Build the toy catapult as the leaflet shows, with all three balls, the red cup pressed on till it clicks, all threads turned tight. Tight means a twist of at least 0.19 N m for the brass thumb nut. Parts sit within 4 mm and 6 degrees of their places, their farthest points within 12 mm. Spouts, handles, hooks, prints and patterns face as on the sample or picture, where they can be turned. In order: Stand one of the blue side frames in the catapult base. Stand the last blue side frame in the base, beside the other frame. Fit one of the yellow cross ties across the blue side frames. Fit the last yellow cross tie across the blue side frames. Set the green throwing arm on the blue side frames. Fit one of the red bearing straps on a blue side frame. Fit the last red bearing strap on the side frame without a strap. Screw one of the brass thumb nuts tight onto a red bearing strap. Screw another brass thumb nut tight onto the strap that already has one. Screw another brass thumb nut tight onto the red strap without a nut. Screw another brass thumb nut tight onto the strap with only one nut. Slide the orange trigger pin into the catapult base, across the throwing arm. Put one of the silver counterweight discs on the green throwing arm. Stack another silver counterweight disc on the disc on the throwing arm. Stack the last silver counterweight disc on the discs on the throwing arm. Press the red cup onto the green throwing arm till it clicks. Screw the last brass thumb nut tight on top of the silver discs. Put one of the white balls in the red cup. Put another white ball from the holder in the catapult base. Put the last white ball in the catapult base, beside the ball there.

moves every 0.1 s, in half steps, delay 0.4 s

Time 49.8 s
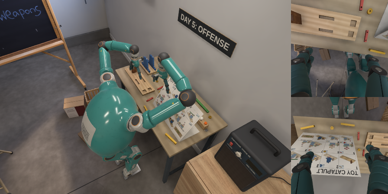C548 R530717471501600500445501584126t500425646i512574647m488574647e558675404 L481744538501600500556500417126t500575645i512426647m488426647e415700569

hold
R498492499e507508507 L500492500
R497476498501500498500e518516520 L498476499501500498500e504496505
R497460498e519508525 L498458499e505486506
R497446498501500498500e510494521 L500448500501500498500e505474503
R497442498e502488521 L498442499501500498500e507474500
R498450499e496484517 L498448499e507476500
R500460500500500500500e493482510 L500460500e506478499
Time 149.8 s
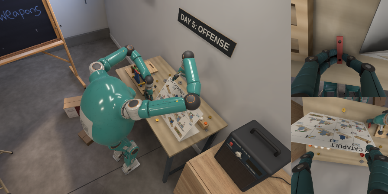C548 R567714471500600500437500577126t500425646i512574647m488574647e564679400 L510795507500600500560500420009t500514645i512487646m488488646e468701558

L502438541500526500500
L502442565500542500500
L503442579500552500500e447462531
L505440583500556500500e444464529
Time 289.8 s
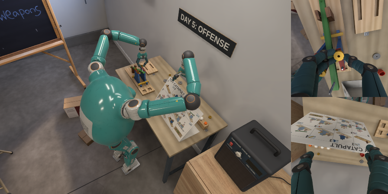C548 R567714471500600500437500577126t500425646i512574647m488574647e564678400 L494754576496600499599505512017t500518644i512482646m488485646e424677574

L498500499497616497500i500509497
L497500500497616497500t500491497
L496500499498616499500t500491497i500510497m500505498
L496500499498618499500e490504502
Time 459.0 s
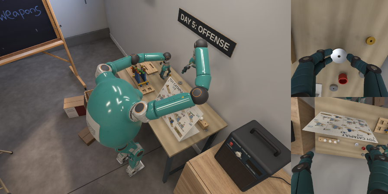C548 R580691465500600500437500578126t500425646i512574647m488574647e570663397 L548781570501600498583500556034t500526645i512475646m488475647e474721556

L427416493483494496500
L426414495481496494500e429480522
L427416493481496494500
L424420494483496496500
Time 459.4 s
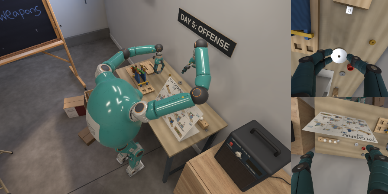C548 R579691465500600500437500578126t500425646i512574647m488574647e570663398 L532763568507599487581502559034t500526645i512475646m488475647e455716568

L416430494484496494500
L408450491483496496500
L414482487484496497500
L426510485487496497500
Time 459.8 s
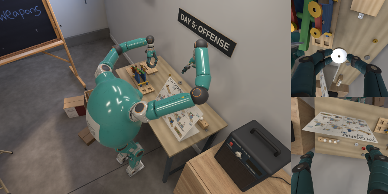C548 R580692465500600500437500578126t500425646i512574647m488574647e570663398 L517745566512596475579506561034t500526645i512475646m488475647e439711573

L459528484491498498500
L489530485
L502520491
hold
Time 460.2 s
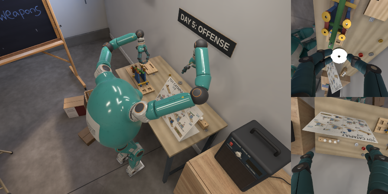C548 R579691465500600500437500578126t500425646i512574647m488574647e570663398 L498734564517592465577509563034t500526645i512475646m488475647e419707574

hold
hold
L498500499
L500502497497502500500
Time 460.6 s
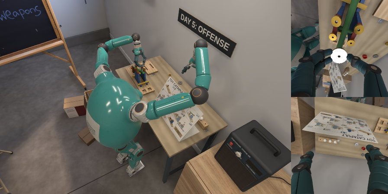C548 R580691465500600500437500578126t500425646i512574647m488574647e570663398 L493739561518591462577511563034t500526645i512475646m488475647e411708573

L503504497
L503506497
L501508496
L501508496
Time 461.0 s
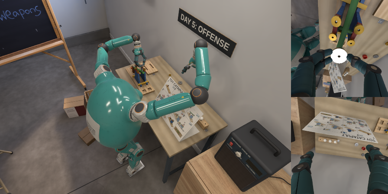C548 R580691465500600500437500578126t500425646i512574647m488574647e570663398 L493739561518591462577511563034t500526645i512475646m488475647e411708573

L501508496
L501510496
L503510497
L503508497
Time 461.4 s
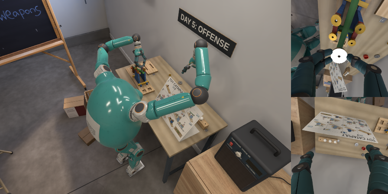C548 R580691465500600500437500578126t500425646i512574647m488574647e570663398 L493741560518590461577512562034t500526645i512475646m488475647e412709573

L503508497
L501508496
L501508496
L501510496
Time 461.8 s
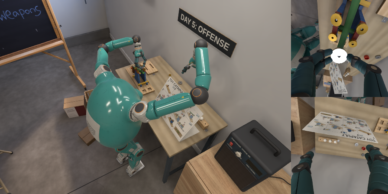C548 R580691465500600500437500578126t500425646i512574647m488574647e570663398 L494743559518590461577512562034t500526645i512475646m488475647e412710573

L501510496
L503510497
L503508497
L501508496
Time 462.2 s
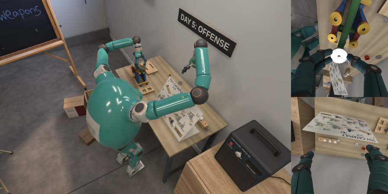C548 R580691465500600500437500578126t500425646i512574647m488574647e570663398 L494745558518590461577512562034t500526645i512475646m488475647e412711573

L501510496
L501510496
L503508497
L503508497
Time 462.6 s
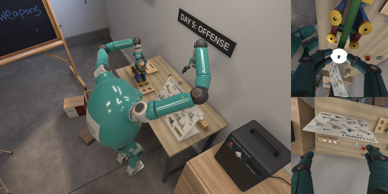C548 R580691465500600500437500578126t500425646i512574647m488574647e570663398 L494747558518590461577512562034t500526645i512475646m488475647e412712573

L501510496
L501510496
L503506497
L501502498
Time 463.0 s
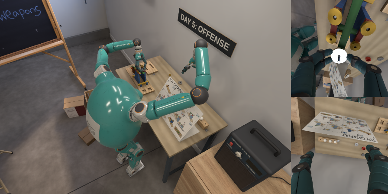C548 R580691465500600500437500578126t500425646i512574647m488574647e570663398 L495749557518590461577512562034t500526645i512475646m488475647e412713573

hold
hold
hold
hold
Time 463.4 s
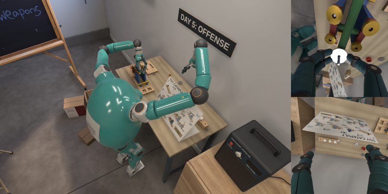C548 R580691465500600500437500578126t500425646i512574647m488574647e570663398 L495751556518590461577512562034t500526645i512475646m488475647e412713573

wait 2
Lt500493498i500506498m500506498
Lt500501500i500501500m500501500
L500498500t500501500i500498500m500498500
L499496502t500502500i500497500m500497500
L498486506t500502500i500497500m500497500
L494474513
L491462526500494503500i500498500m500498500
L488456539502484510500
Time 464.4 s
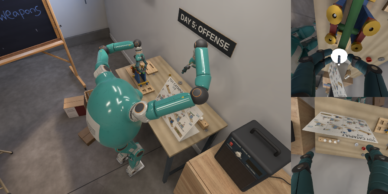C548 R580691465500600500437500578126t500425646i512574647m488574647e570663398 L495751556518590461577512562037t500528645i512474647m488474647e412713573

L488472558506464521500
L489496572510444529500
L490514580513432532500
L490522580515430531500
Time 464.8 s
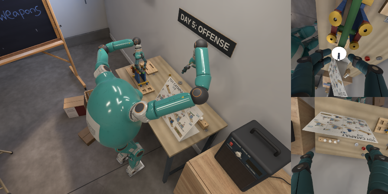C548 R580691465500600500437500578126t500425646i512574647m488574647e570663398 L494746559518590461576512564041t500530645i512472647m488471647e412711573

L490528580518428528500t500501500
L488528579519428524500
L490528578520428520500
L491526573520432517500
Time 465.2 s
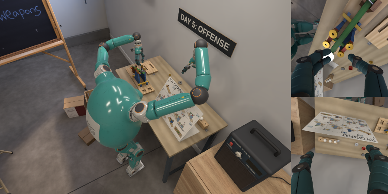C548 R580691465500600500437500578126t500425646i512574647m488574647e570663398 L491743574513595472544519588042t500530645i512471647m488470647e413706573

L492520556517448511500
L496514536510466506500
L497508519506482502500
hold
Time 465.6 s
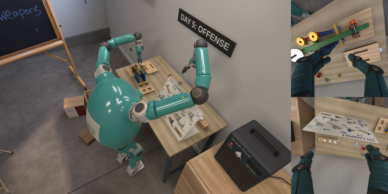C548 R580691465500600500437500578126t500425646i512574647m488574647e570663398 L488749592504599490489510599043t500531645i512471647m488470647e416705574

hold
hold
B500499497
B500498488
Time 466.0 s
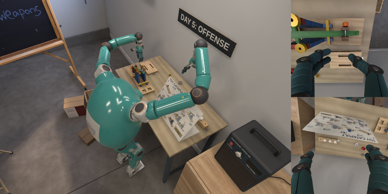C548 R580691465500600500437500578126t500425646i512574647m488574647e570663398 L487753601500600499461501592043t500531645i512471647m488470647e418706574

B500497474
B501495461
B501493449
B501491440
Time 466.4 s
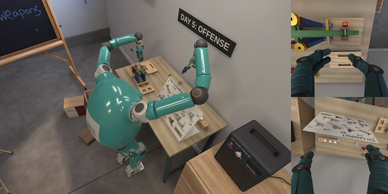C548 R580691464500600500438500578126t500425646i512574647m488574647e570663397 L488753601500600499461501592043t500531645i512471647m488470647e419706574

B501491432
B501490427
B501490426
B502490427
